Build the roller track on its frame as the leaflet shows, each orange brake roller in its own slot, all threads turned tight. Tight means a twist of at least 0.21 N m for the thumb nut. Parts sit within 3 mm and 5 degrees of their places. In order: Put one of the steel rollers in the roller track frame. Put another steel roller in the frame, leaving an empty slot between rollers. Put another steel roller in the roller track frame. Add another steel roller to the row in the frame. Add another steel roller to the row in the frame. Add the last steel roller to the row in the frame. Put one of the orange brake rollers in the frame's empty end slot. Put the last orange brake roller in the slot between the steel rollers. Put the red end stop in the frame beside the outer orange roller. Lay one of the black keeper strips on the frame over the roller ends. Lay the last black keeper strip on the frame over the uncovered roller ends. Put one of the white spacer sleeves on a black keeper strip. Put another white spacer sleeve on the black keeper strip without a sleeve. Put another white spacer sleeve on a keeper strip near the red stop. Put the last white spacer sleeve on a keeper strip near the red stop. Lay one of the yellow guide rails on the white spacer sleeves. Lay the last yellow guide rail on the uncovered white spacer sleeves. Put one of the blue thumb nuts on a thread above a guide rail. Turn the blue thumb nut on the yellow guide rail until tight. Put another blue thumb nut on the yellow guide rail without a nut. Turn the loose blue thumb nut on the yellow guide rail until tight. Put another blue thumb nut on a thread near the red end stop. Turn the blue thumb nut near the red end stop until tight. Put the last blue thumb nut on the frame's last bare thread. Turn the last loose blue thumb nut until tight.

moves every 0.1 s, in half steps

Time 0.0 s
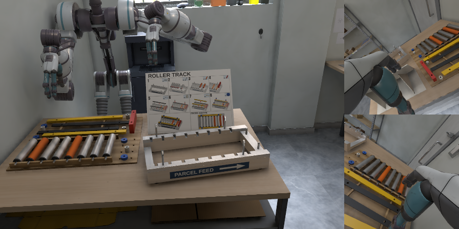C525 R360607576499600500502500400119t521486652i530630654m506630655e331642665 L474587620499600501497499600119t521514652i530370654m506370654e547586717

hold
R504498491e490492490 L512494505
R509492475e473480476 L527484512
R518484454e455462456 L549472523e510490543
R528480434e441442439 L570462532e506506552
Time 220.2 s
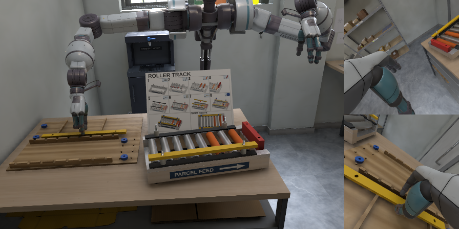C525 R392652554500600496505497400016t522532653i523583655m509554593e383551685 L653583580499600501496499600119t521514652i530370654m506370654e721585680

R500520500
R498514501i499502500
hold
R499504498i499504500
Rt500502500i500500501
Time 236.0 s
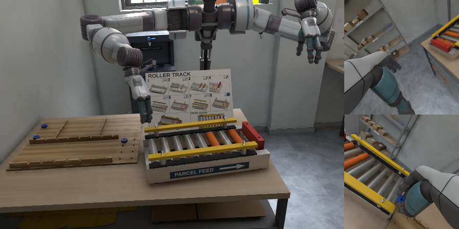C525 R473621517501600500527500404020t521536653i534576655m509578654e399546633 L653583580499600501496499600119t521514652i530370654m506370654e721585680

R554512527502486499500
R528526514502492499500
R510524506
hold
hold
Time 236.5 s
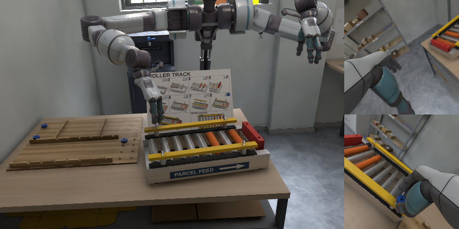C525 R481625521501600501534500406020t521536653i534576655m509578654e400547632 L653583580499600501496499600119t521514652i530370654m506370654e721585680

hold
R500504500502500495500
R499508498502500492500
R496510497
R497512499501500497500
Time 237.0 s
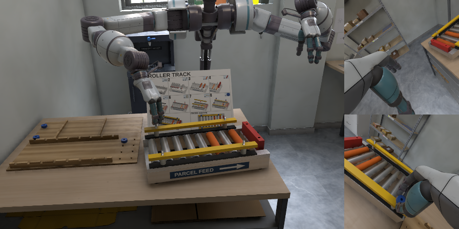C525 R481626521505600502534500406020t521536653i534576655m509578654e399548632 L653583580499600501496499600119t521514652i530370654m506370654e721585680

R500512500
R500512500
R500508500
hold
hold
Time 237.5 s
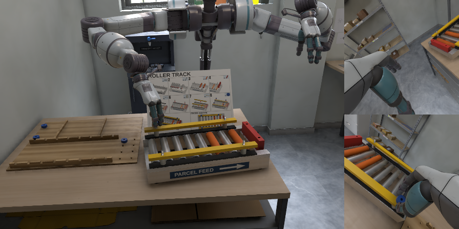C525 R481628520505600502534500406020t521537653i534576655m509578654e399549632 L653583580499600501496499600119t521514652i530370654m506370654e721585680

R500508500
R500514500t501510498i499494498m500497499
R500512500t500503499i500498499m500499499
Rt500499500i500501500m500501500
hold
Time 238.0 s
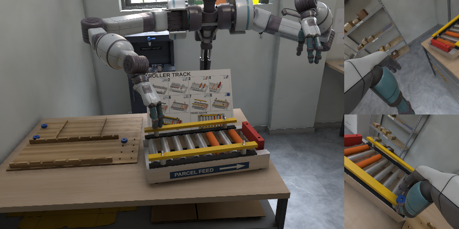C525 R481630520505600502534500406023t521535653i534578656m509580654e400550632 L653583580499600501496499600119t521514652i530370654m506370654e721585680

Rt500499500i500501500m500501500
Rt500499500i500501500m500501500
Rt500497500i500503500m500503500
Rt500494500i499508499m500507500
Ri499508499
Rt500498500i500505499m500503500
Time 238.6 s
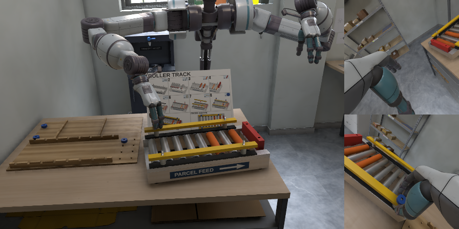C525 R481630520505600502534500406036t521529653i534586655m509586654e400550632 L653583580499600501496499600119t521514652i530370654m506370654e721585680

R497500499498500501500i500501500
R482498496493500504500
R468498492489500504500i500499500
R481498478
R509500470e514496476
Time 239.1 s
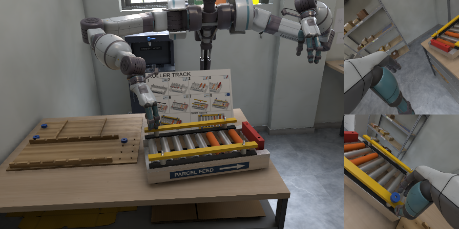C525 R477630517504600496534495406036t521530653i534586654m509586654e399550634 L653583580499600500496500600119t521514652i530370654m506370654e721585680

R546500484e519494469
R563502511e513498479
R560502538t505505500
R537500550498502501500t508511499
R496498546t503505499
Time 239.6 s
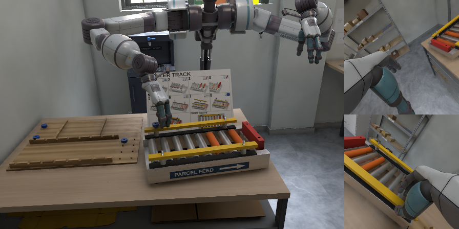C525 R488630523503600496533495406035t522531653i534586654m509586654e400550630 L654583580499600501496499600119t521514652i530370654m506370654e721585680

R460500536500500500500t501501500
R437502510t499499500
R425504484m499494499
R434506463m498485497e497494504
R456504453i498493499m500487497e510492481
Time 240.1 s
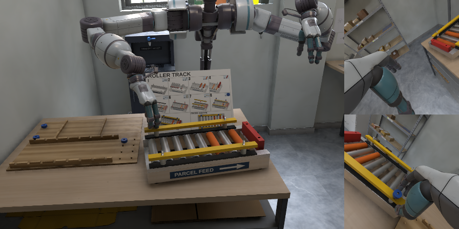C525 R474630521503600496534495406037t521531653i535591655m509585654e397550637 L654583580499600501496499600119t521514652i530370654m506370654e721585680

R499502457i497489498m500497499
R538500465i499497500m500502501
R565500489m500503501
R570500516i501501500
R559500541t506504500
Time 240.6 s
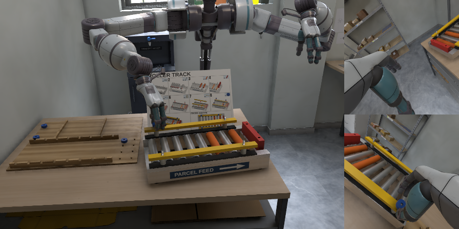C525 R485630519503600496533496406041t517524653i534585654m509586655e401550630 L653583580499600501496499600119t521514652i530370654m506370654e721585680

R536500549t509510500i500501500
R495500544t503504500e481494531
R461500533t500501500
R437500510t499499500
R426504486
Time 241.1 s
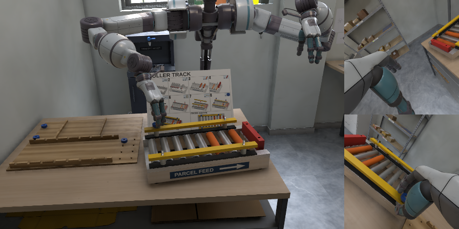C525 R481630525503600495534494406042t522531653i534588655m510598657e397550636 L654583580499600501496499600119t521514652i530370654m506370654e721585680

R435504465m498486497
R456506453i498493499m499487496
R498504455i498489499m500497499e521496463
R538500465i500496499m500501500e526494456
R565498489i500499500m500503501e523498462
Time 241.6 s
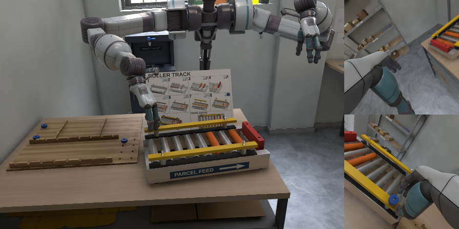C525 R478630515503600496533496406034t520529653i534584654m509584654e400549632 L653583580500600501496499600119t521514652i530370654m506370654e721585680

R570500516i500502500e516504475
R561500540e503504496
R536500549t508510500e492502514
R494502547t503505500
R459500534t501501500
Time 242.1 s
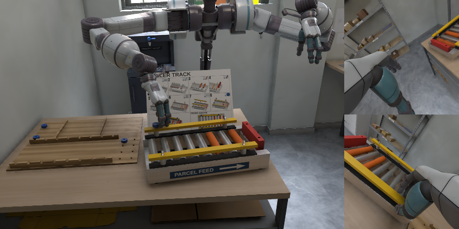C525 R486630525503600496533495406035t522531653i533586654m509587655e399550632 L654583580499600501496499600119t521514652i530370654m506370654e721585680

R437500510t499499500
R425504484m499494499
R435504465m498485497
R456504453i498493499m499486497
R498504455i498489499m500497499e521494463
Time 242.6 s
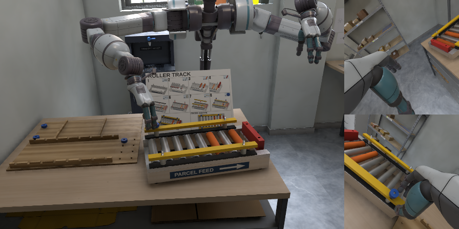C525 R473631519503600496533495406034t521530653i534587655m508583654e397550636 L653583580499600501496499600119t521514652i530370654m506370654e721585680

R538500465i500496500m501502501
R565498489i500499500m501503501
R570500516i500501500
R560500538t506504500m500501500
R536500549t509510500i500501500
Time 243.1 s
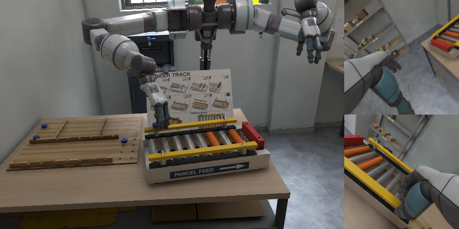C525 R488631521503600496534495406036t521529654i533585655m509586655e401550629 L653583580499600501496499600119t521514652i530370654m506370654e721585680

R494500547t503505500
R459500534t500501500e474492544
R437500510t499499500e479490537
R425502484m499494498e485494527
R435506465m497486497e497498504
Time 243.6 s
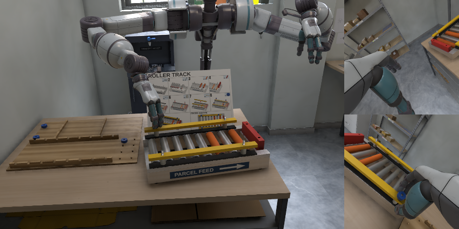C525 R477630523503600496534495406041t522531654i536595656m510590655e397549637 L654583580499600501496499600119t521514652i530370654m506370654e721585680

R456506453i498493499m498486496
R498504455i498489499m500497500
R536498466i499496500m501501501
R565498489i500499500
R572500515i500502500m500502500
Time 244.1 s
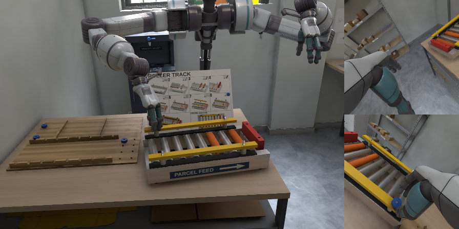C525 R481631516503600497533496406041t515523654i533584655m509585655e401550630 L653583580499600501496499600119t521514652i530370654m506370654e721585680

R560500538
R536502549t508510499e492498514
R493502545t502504499
R459500534t500501500
R437502510
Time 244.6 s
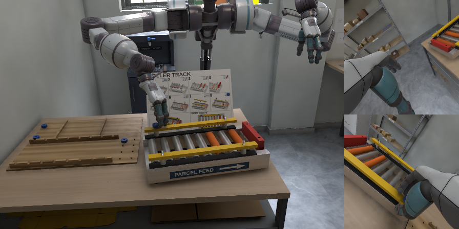C525 R484630526503600495534495406040t522531653i533586655m511596656e398550635 L654583580499600501496499600119t521514652i530370654m506370654e721585680

R425502484t499499500m499494499
R434504463m498485497
R456504453i498493499m499486497e509494484
R499502457i498489498m500497499e521494463
R538498465i500496499m500502500e526496456
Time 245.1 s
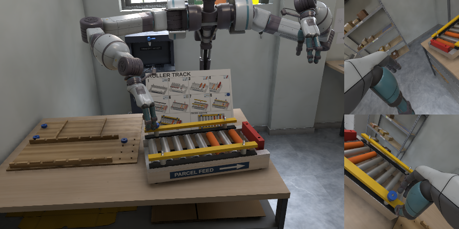C525 R475631517503600496533495406033t521530653i533585654m509583654e398549634 L653583580500600500496499600119t521514652i530370654m506370654e720584680

R566502491i500499500
R567500513i500501500
R528498526
R486500524t508510500
R471500514t505508499
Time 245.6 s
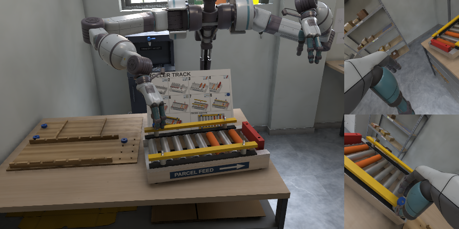C525 R482631520503600496533495406035t522530653i533585654m509586654e400550632 L654583580499600500496499600119t521514652i530370654m506370654e721585680

Rt502503500i500501501
Rt499499500
hold
R498500501
R482500496
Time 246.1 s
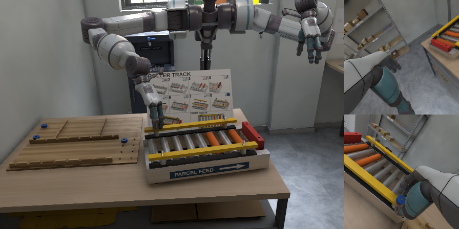C525 R480631520503600496533495406035t522531653i533586655m509586654e399550633 L654583580499600501496499600119t521514652i530370654m506370654e721585680

R466500489
R480500477
R510500469e518494470
R547500486
R564500513
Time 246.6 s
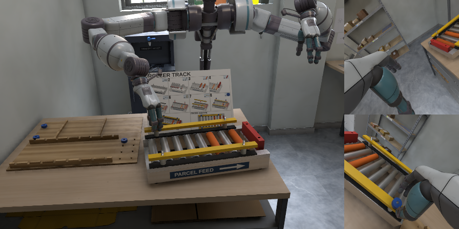C525 R481631516503600497533496406043t515523653i533586655m509586654e401549630 L653583580499600501496499600119t521514652i530370654m506370654e721585680

R560500538500500500500
R536500549t507511500
R496500546t502505500
R459502534t500501500
R437502510e477490540
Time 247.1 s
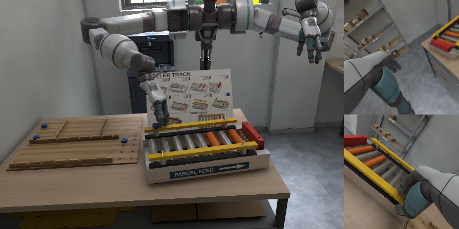C525 R484630526503600496534495406039t522531653i533586655m511595656e398550634 L654583580499600500496499600119t521514652i530370654m506370654e721585680

R425504484m499495499
R434504463t500499500m498486498
R457506455i498493499m499487497
R499504457i498490498m500497499
R536500466i500497499m500501500
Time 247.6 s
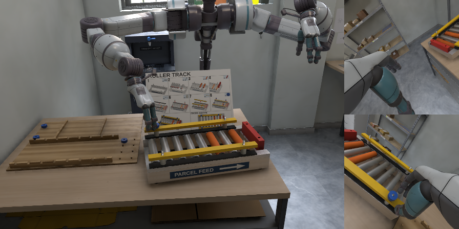C525 R475631517503600497533496406033t522530653i533585654m509583654e398550634 L653583580499600501496499600119t521514652i530370654m506370654e721585680

R565500489
R572500515m500502501e516498475
R560498538i500501500e505496493
R535498547t507510499
R494504547
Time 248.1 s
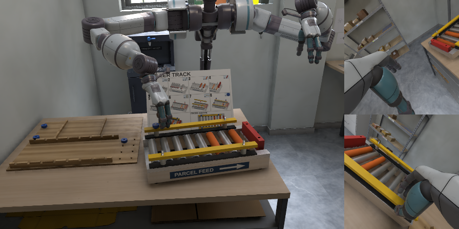C525 R488631523503600496533496406035t522530653i534585654m509586655e401550630 L654583580499600501496499600119t521514652i530370654m506370654e721585680

R459502534t500501500
R437500510
R425502484
R435504465m498486496e497494504
R456504453m499486496e509492484
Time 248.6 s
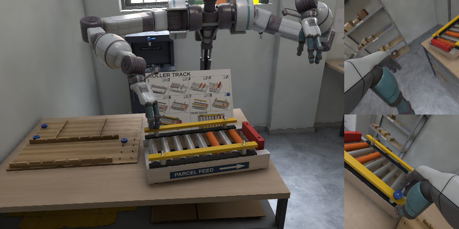C525 R475631521503600496534496406038t522530653i535591655m509586654e397549637 L654583580499600501496499600119t521514652i530370654m506370654e721585680

R496504455i497489499m500496499
R535498465m500501501
R563502490i500499500m500503501
R572500515i501501500
R561498540
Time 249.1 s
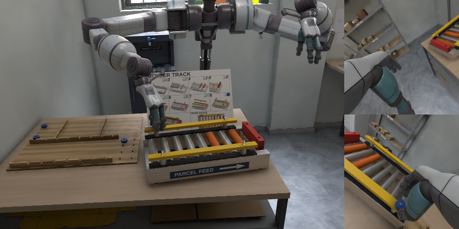C525 R484631518503600497533496406041t514523653i534585654m509586654e401550629 L653583580499600501497499600119t521514652i530370654m506370654e720584680

R542498552t514508500i500501500e490498515
R497498545e481494531
R461500533t501501500e472496545
R436502508t498500500e477498540
R423506485t498499500e485498527
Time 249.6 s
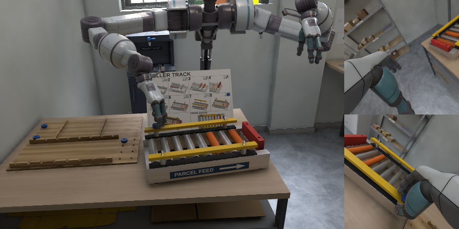C525 R481631525503600496535495406041t522531653i534586654m511598657e397549636 L654583580499600500496499600119t521514652i530370654m506370654e721585680

R431504462m498487497e497496506
R452506451m499486497e507498487
R493506454i497491499m500495499e518500467
R534502466m500501500e523500460
R565496489i500499500e522500465
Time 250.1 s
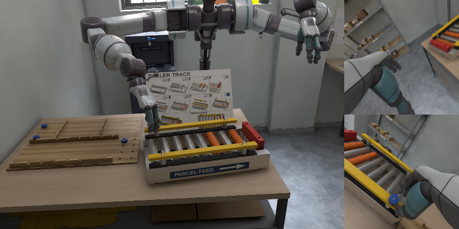C525 R478631516503600497533496406035t520529653i533585654m509584654e400549631 L653583580500600501496499600119t521514652i530370654m506370654e720585680

R572496515i500501500e516500475
R561498540t505504500
R537500550t510510500
R493500545t503505500
R459502534t500501500
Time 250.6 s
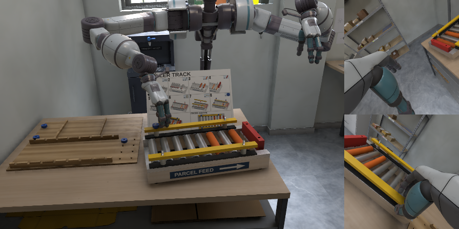C525 R486631525503600496533495406035t522531653i533586654m509587654e400550632 L654583580499600501496499600119t521514652i530370654m506370654e721585680

R437502510
R431504486m499495499
R461506471m497487497e503494494
R506506469i499497500m498485497
R516506480i498494499m499490498
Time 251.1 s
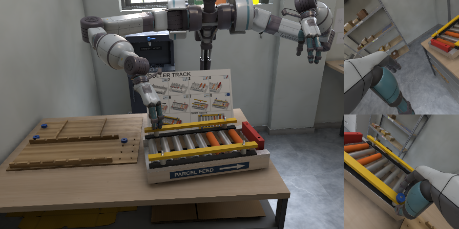C525 R480631521503600497534496406034t521531653i534586655m509584654e398549634 L653583580499600501496499600119t521514652i530370654m506370654e721585680

R510502490m500497499
Rm500502501
Ri500501500m501504501
Rm501504501
Rt500502500i501500500m500499500
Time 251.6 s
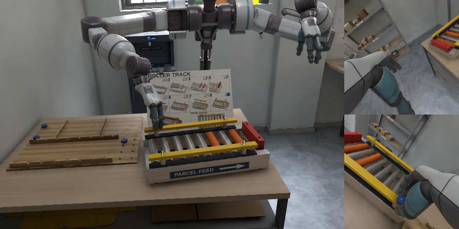C525 R481631521503600496533496406034t521531653i533586654m509585654e399549632 L653583580499600500496499600119t521514652i530370654m506370654e721585680

Rt500505500i500496500m500495500
Rt500505500
Rt500505500i500496500m500495500
Rt500504500i500496500m500495500
Rt500499500i500496500m499500500
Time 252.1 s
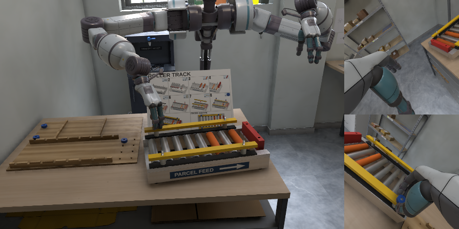C525 R481631521503600496533496406024t521536654i534580654m509579655e399549632 L653583580499600501496499600119t521514652i530370654m506370654e721585680

Ri500496501m500501500
Rt500502499i500501500m500498499
Rt501515496i499495498m500492497
Rt502525492i499490496m499487495
Rt502522494i499491497m499489496
R500498500500506500500t502524493i498490497m500488496
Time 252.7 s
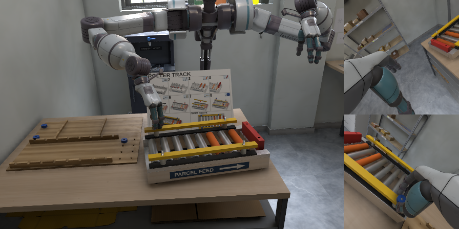C525 R481632521503600497533496406020t522538653i534578654m508578654e399549632 L653583580499600501496499600119t521514652i530370654m506370654e721585680

R500498500500514500500i498490497
R500500500500524500500m500488495
R500500500500530500500
R500500500500534500500
R500500500501536502500t505527491i498489497m498485494
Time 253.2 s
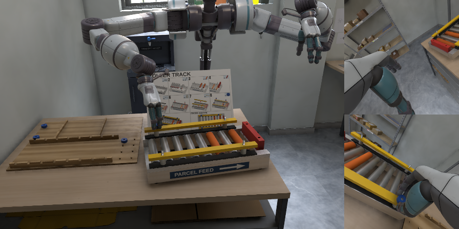C525 R481631521503600496512496401019t518538653i534577654m510579655e400551631 L654583580499600501496499600119t521514652i530370654m506370654e721585680

R500500500501538502500t507530489i498488496m498483492e511500483
R499500498500538500500t509533487i498487495m498481491
R497500499498538501500
R497500499499538503500t513533488
R499500498501538502500t513532488
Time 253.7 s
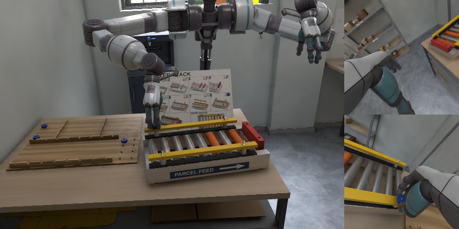C525 R481631521501600495479495402017t515540652i535576654m507578654e403552627 L653583580499600501496499600119t521514652i530370654m506370654e721585680

R499500498501538502500e522498470
R500500500501538502500
R500500500501536502500t515532488m500483493
R500500500501528502500
R500500500501520502500t517532487i496486495
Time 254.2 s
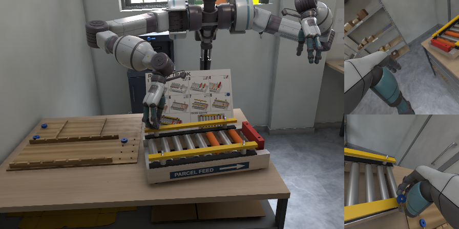C525 R481631520500600495451495413017t514540652i535576653m507578654e408553620 L654583580499600501496499600119t521514652i530370654m506370654e721584680

hold
hold
R497500499500504500500
Rt518532488m500482492
hold
Rt519532488i495485495
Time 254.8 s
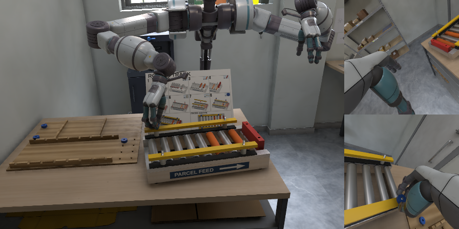C525 R481631521499600495447495415017t515540652i535576654m508578654e409553619 L654583580499600501496499600119t521514652i530370654m506370654e721585680

R499500498502508499500
R499498498502514499500t519533487
R499498498500524500500
R499498498500530500500
R499498498501532502500t519533487i496484494e525498470
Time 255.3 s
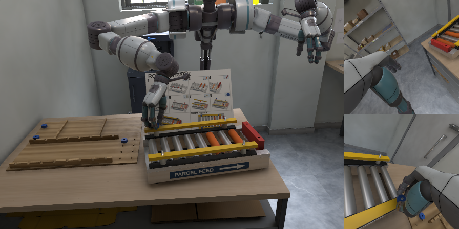C525 R481631520499600495436496423018t524539653i534576654m508578654e412554616 L653583580499600501496499600119t521514652i530370654m506370654e721585680

R498498501501530502500
R497498504501526502500t499526489m500481491
R499496510500518500500t487513494i499491496m500485493
R502498512500510500500t487510496i499489496m500485493
hold
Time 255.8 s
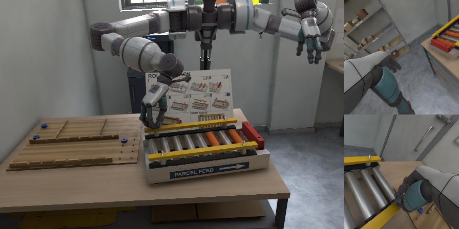C525 R481631519498600495423495436000t538561645i533573653m508574653e415554611 L653583579499600501496499600119t521514652i530370654m506370654e721585680

Rt488511496i499488496m500484493
Ri499487496
Rt491510496m499484493
Rt490501500i499493498m499490495
Rt488483505i500504500m500502498
Rt486470507i500512501m500510500
